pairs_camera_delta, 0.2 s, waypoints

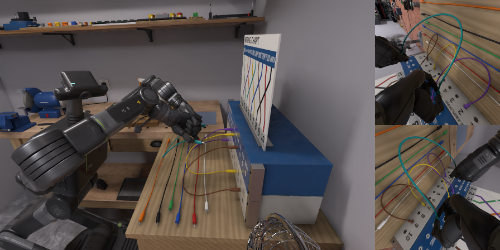R 33 60 680, 69 69 -23, 40 -9 91, 1, tips 17 35 106, 18 57 109, 6 45 63, -11 43 55, -22 42 50. L 64 7 881, 82 40 41, -5 -66 75, 1, tips 18 -35 107, 19 -57 108, 7 -45 63, -10 -43 55, -22 -42 51. Base. Camera 513, -4 -91 -41

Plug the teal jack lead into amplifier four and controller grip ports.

R: position x=+20 y=-6 z=+9 rotation rx=-0.2 ry=-5.0 rz=-2.2 grip=-1 thumb thumb_x=+2 thumb_y=+15 thumb_z=-9 index index_x=+4 index_y=-16 index_z=-11 middle middle_x=+0 middle_y=+0 middle_z=+0 ring ring_x=+0 ring_y=+0 ring_z=+0 little little_x=+1 little_y=+0 little_z=+0 | L: position x=+24 y=+26 z=-11 rotation rx=+1.0 ry=+6.3 rz=+2.9 grip=-1 thumb thumb_x=+2 thumb_y=-16 thumb_z=-10 index index_x=+2 index_y=+15 index_z=-10 middle middle_x=+0 middle_y=+0 middle_z=+0 ring ring_x=+0 ring_y=+0 ring_z=+0 little little_x=+0 little_y=+0 little_z=+0 | base forward=+0 left=+0 turn_left=+0.0
